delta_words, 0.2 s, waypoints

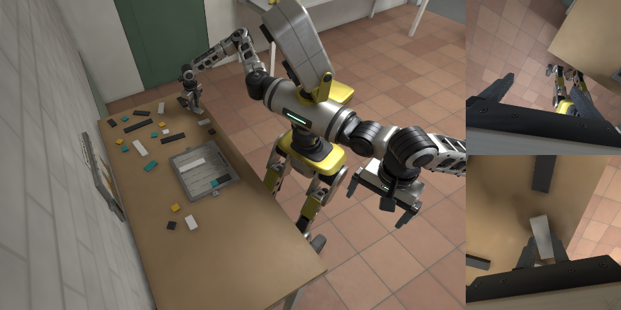R -250 936 1155, 0 100 0, 55 0 84, 29. L 302 598 342, 0 100 0, -72 0 69, 110. Base. Camera 975, -4 75 66, 100 5 0

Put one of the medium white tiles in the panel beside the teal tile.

R right 4 up 20 near 32 ccw 4 close 10 L right 0 B500500500
